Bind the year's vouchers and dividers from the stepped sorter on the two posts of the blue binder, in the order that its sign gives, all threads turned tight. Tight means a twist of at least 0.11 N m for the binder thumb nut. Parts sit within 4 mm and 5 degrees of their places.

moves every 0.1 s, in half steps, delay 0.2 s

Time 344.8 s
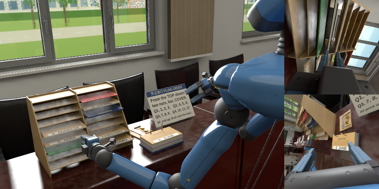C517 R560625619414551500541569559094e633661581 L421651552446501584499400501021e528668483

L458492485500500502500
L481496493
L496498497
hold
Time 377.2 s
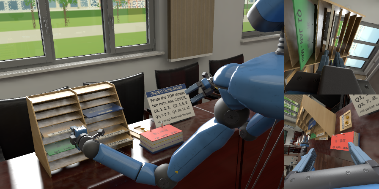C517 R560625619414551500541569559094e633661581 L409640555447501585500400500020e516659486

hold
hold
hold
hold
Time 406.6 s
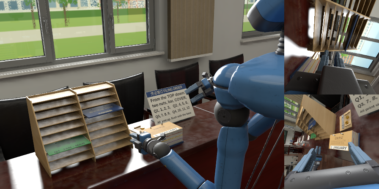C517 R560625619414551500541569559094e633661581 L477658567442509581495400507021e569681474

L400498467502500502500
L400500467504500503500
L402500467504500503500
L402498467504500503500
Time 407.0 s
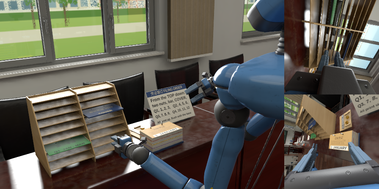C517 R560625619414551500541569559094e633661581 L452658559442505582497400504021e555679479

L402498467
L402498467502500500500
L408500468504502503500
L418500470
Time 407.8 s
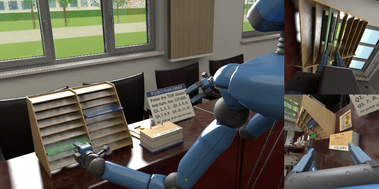C517 R560625619414551500541569559094e633661581 L415658547444500583500400500021e526667481

L500500500
hold
L500502502
L494510509500500502500
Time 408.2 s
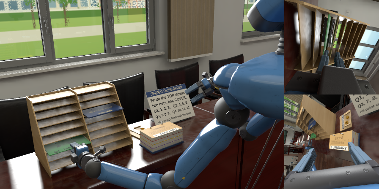C517 R560625619414551500541569559094e633661581 L414658546443500582499400500021e525666481

L489520516
L484524522
L481522525
L481512527
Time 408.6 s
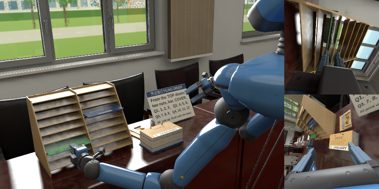C517 R560625619414551500541569559094e633661581 L411662550443500582500400500021e523665483

L481504529
L483500526
L486498520
L494500511
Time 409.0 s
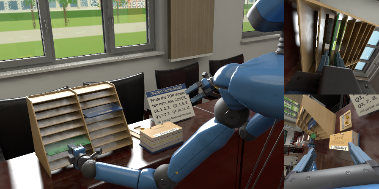C517 R560625619414551500541569559094e633661581 L407663556443500582500400500021e518661486

L497498504
hold
L500500498500500500480
hold
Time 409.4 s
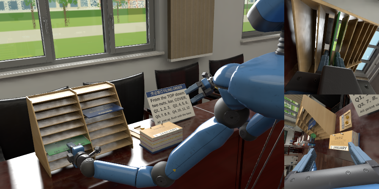C517 R560625619414551500541569559094e633661581 L406663557443500582500400500021e516659487

hold
L500498500
hold
hold
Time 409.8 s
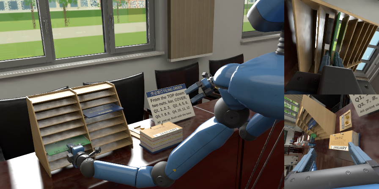C517 R560625619414551500541569559094e633661581 L406663557443500582500400500003e516659487

hold
hold
L508498487
L519496475
L529496458
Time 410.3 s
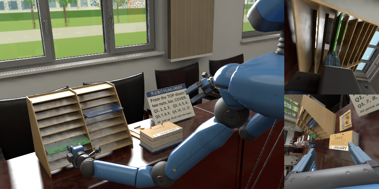C517 R560625619414551500541569559094e633661581 L408663555443500582500400500002e517660487

L538496446
L546498433
L551498428
L548498433
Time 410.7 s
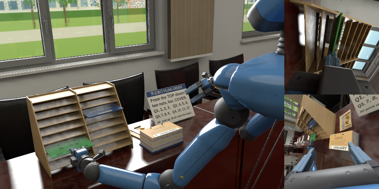C517 R560625619414551500541569559094e633661581 L417663542443500582500400500002e527668480

L543498449
L551496476500500500500
L564494503500498500500
L578490528500496500500
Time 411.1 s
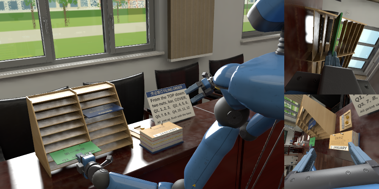C517 R560625619414551500541569559094e633661581 L426662533443500582500400500002e538674475

L590486546498496500500
L592484554
L590484558500498500500
L587486561
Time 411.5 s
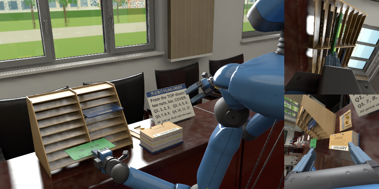C517 R560625619414551500541569559094e633661581 L445660542441502581499400502002e555679476

L585486561
L585486563500502498500
L587488563
L586488565500502500500
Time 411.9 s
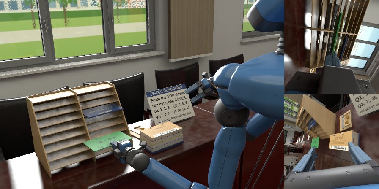C517 R560625619414551500541569559094e633661581 L464657556440503580498400502002e567681474

L586488565500504502500
L586488565
L584488565500504500500
L586490565500504500500
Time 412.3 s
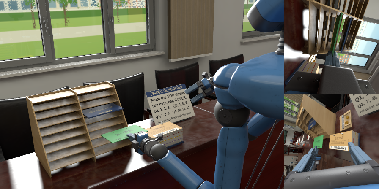C517 R560625619414551500541569559094e633661581 L486654572442503581499400502002e573681471

L586492565502504500500
L586496565502504500500
L587498563500504502500
L587500563502504502500
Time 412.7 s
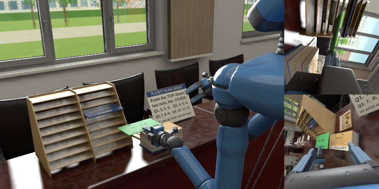C517 R560625619414551500541569559094e633661581 L503653585444502583499400502002e573681472

L585504563
L575512557502500500500
L563518545502498500500
L538524527
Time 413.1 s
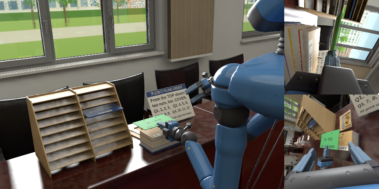C517 R560625619414551500542569559094e633661581 L522654599444501583500400501002e572681476

L514526511
L502516502
L498506498
hold
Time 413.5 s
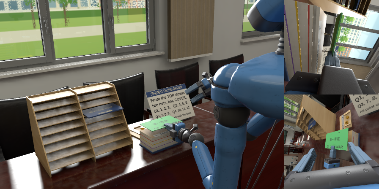C517 R560625619414551500541569559094e633661581 L527659603444500583500400500002e572681478

hold
L500506500
L500516500
L500518498
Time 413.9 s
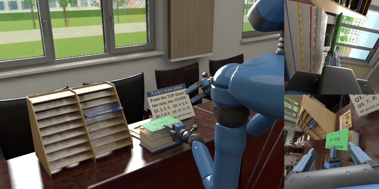C517 R560625619414551500541569559094e633661581 L527660602444500583500400500002e572681477

L500512500498500498500
L500506500493500495500
L500500500487500492500
L500498500487500492500
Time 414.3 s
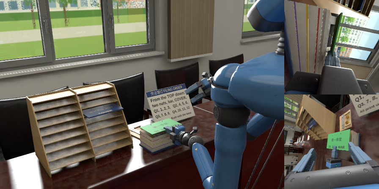C517 R560625619414551500541569559094e633661581 L527663602444503583498400503002e572681477

L500498500491500494500
hold
hold
L500498500500500500512
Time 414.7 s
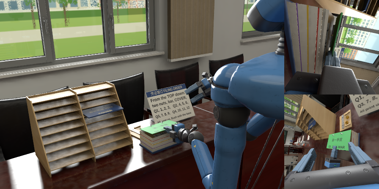C517 R560625619414551500541569559094e633661581 L527663602444512582494401510002e572681479

hold
hold
hold
hold
hold
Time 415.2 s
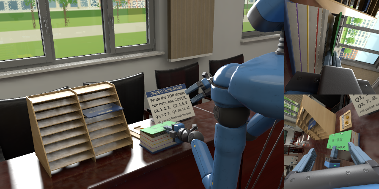C517 R560625619414551500541569559094e633661581 L527663602444512582494401510014e572681479

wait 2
L510500488
L519500473
L524496464
L521490459500500500506
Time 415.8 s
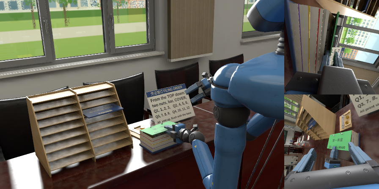C517 R560625619414551500541569559094e633661581 L529663600444512582494401510014e572681476

L488476463502500500500
L448460471
L418454480504498503500
L404454490503496505500
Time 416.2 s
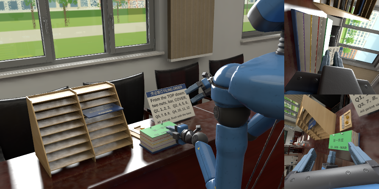C517 R560625619414551500541569559094e633661581 L526658592445511582494401509020e573681471

L399458495504496503500
L399460499504498503500
L396460501504498503500
L396460501504496503500
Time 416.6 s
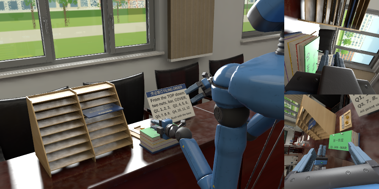C517 R560625619414551500541569559094e633661581 L504648590443507582496400506020e569681479

L398464503504498503500
L398464503504498503500
L398464503504498503500
L400464503504500503500
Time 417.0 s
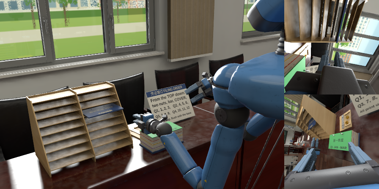C517 R560625619414551500541569559094e633661581 L481640591441504581498400503020e558678490

L404466502504500503500
L413470501
L433476501502500500500
L457484501
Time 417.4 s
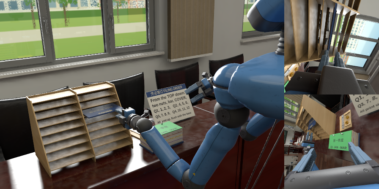C517 R560625619414551500541569559094e633661581 L457632592441501581500400501020e544672498

L480492501
hold
hold
hold
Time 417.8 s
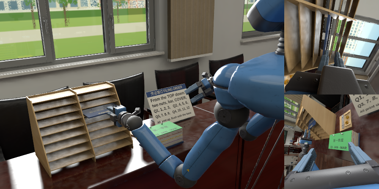C517 R560625619414551500541569559094e633661581 L453630592441500581500400500020e540670499

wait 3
L502500500
hold
L500500500
hold
L498502502
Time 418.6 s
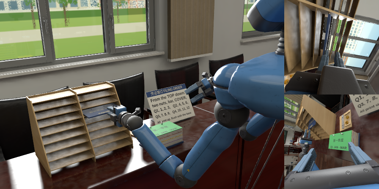C517 R560625619414551500541569559094e633661581 L453630593441500581500400500020e540670499

L493510507
L487520514
L484524520502498502500
L481522525
L479512527500500500500
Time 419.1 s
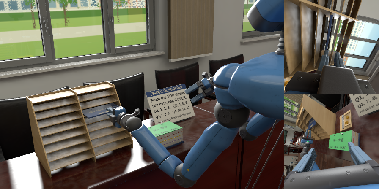C517 R560625619414551500541569559094e633661581 L451634595441500581500400500020e540669501

L481502525
L484500524
L484500520
L492498511
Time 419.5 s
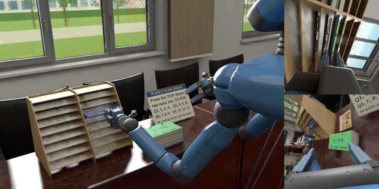C517 R560625619414551500541569559094e633661581 L447636601441499581501400500020e536666504

hold
hold
L500500498500500500480
hold
L500500500
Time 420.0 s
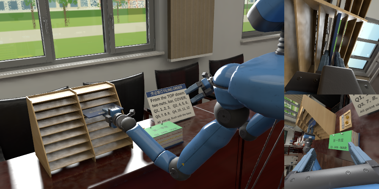C517 R560625619414551500541569559094e633661581 L445636603441499581501400500020e535665505

hold
hold
hold
hold
